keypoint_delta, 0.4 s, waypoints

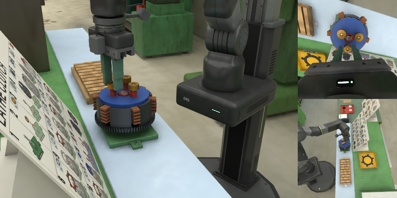R -82 290 695, 0 100 0, 64 0 -77, 31. Base. Camera 429, 0 43 90, 100 0 0

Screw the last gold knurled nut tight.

R500500499512501484488501518 B500500500
